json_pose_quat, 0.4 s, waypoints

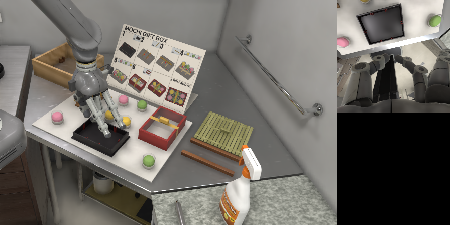R 357 -149 184, -2 -7 -100, -24 -97 7, 13, tips 0 -24 175, 30 121 161, 0 12 176, -30 121 161. Camera -260 -666 845, 73 29 -62, 45 -88 12
{"arm": {"position": [0.357, -0.149, 0.184], "rotation": [0.037, 0.992, -0.123, -0.007], "gripper": 0.013, "thumb": [0.000, -0.024, 0.175], "index": [0.030, 0.121, 0.161], "middle": [0.000, 0.012, 0.176], "ring": [-0.030, 0.121, 0.161]}}

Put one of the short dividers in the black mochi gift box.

{"arm": {"position": [0.412, -0.092, 0.155], "rotation": [0.041, 0.990, 0.132, 0.007], "gripper": 0.000, "thumb": [0.000, -0.015, 0.173], "index": [0.030, 0.120, 0.160], "middle": [0.000, 0.004, 0.173], "ring": [-0.030, 0.120, 0.160]}}
